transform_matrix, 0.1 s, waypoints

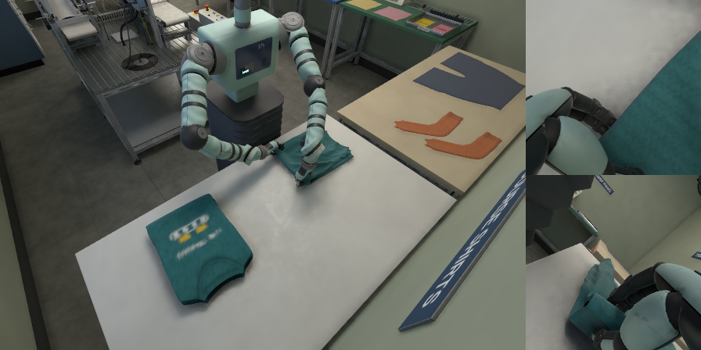R 291 -30 27, 1 53 -85, 2 85 53, 22, tips 13 27 103, 18 59 105, 3 63 104. L 493 -35 27, 1 53 -85, 2 85 53, 42, tips 13 -12 105, 17 -67 106, 4 -67 105. Base. Camera 920 -625 928, -48 39 -78, 62 78 0
right matrix: -1.000 0.025 0.014 0.291 0.029 0.851 0.525 -0.030 0.001 0.525 -0.851 0.027; gripper: 0.022; thumb: 0.013 0.027 0.103; index: 0.018 0.059 0.105; middle: 0.003 0.063 0.104
left matrix: -1.000 0.021 0.010 0.493 0.023 0.847 0.531 -0.035 0.003 0.531 -0.847 0.027; gripper: 0.042; thumb: 0.013 -0.012 0.105; index: 0.017 -0.067 0.106; middle: 0.004 -0.067 0.105
base: 0.000 0.000 0.000

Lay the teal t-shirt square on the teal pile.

right matrix: -1.000 0.024 0.015 0.291 0.029 0.851 0.525 -0.029 0.000 0.525 -0.851 0.026; gripper: 0.034; thumb: 0.013 0.015 0.105; index: 0.018 0.065 0.105; middle: 0.003 0.064 0.105
left matrix: -1.000 0.019 0.013 0.493 0.023 0.855 0.518 -0.035 -0.001 0.519 -0.855 0.025; gripper: 0.038; thumb: 0.013 -0.015 0.105; index: 0.018 -0.065 0.106; middle: 0.004 -0.065 0.105
